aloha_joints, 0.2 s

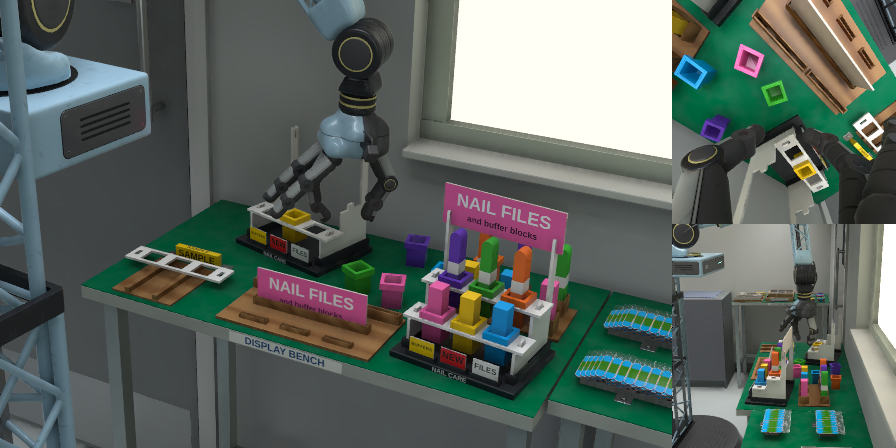R joints -18 63 -41 112 -104 -42 -31, 622 -137 919, -1 7 -100, -71 71 5, 51, tips 0 -38 176, 30 124 157, 0 36 178, -30 125 157. Torso joints 717. Camera -756 -957 1605, 78 48 -41, 53 -85 2
[-0.307, 1.102, -0.720, 1.962, -1.819, -0.728, -0.536, 0.34, 0.000, -0.038, 0.176, 0.030, 0.124, 0.157, 0.000, 0.036, 0.178, -0.030, 0.125, 0.157, 0.717]

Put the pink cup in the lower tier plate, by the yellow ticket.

[-0.213, 1.124, -0.718, 1.955, -1.761, -0.735, -0.522, 0.33, 0.000, -0.038, 0.176, 0.030, 0.125, 0.157, 0.000, 0.036, 0.178, -0.030, 0.124, 0.157, 0.717]
